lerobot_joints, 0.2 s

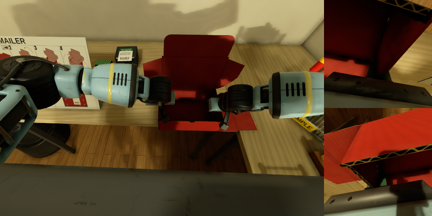R joints 117 43 -124 111 -128 53 -96, 524 -221 821, 42 1 -91, -3 100 0, 3. L joints 105 15 -104 95 -127 75 -88, 535 28 837, 43 4 -90, -4 100 2, 10. Torso joints 434. Base. Head 2 56. Camera 169 4 1333, 56 2 -82, 4 -100 0
{"right_j1.pos": 117.0, "right_j2.pos": 42.9, "right_j3.pos": -123.8, "right_j4.pos": 110.5, "right_j5.pos": -128.4, "right_j6.pos": 53.5, "right_j7.pos": -95.8, "right_grip.pos": 2, "left_j1.pos": 104.7, "left_j2.pos": 14.7, "left_j3.pos": -104.1, "left_j4.pos": 95.1, "left_j5.pos": -127.0, "left_j6.pos": 75.3, "left_j7.pos": -88.1, "left_grip.pos": 9, "t1.pos": 434.0, "forward.pos": 0.0, "left.pos": 0.0, "turn_left.pos": 0.0, "pan.pos": 2.2, "tilt.pos": 55.6}

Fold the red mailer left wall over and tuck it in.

{"right_j1.pos": 116.2, "right_j2.pos": 42.5, "right_j3.pos": -124.1, "right_j4.pos": 110.5, "right_j5.pos": -130.8, "right_j6.pos": 53.4, "right_j7.pos": -94.7, "right_grip.pos": 1, "left_j1.pos": 104.4, "left_j2.pos": 15.1, "left_j3.pos": -103.9, "left_j4.pos": 95.2, "left_j5.pos": -127.4, "left_j6.pos": 74.4, "left_j7.pos": -87.9, "left_grip.pos": 6, "t1.pos": 433.5, "forward.pos": 0.0, "left.pos": -0.2, "turn_left.pos": 0.0, "pan.pos": 2.2, "tilt.pos": 55.6}
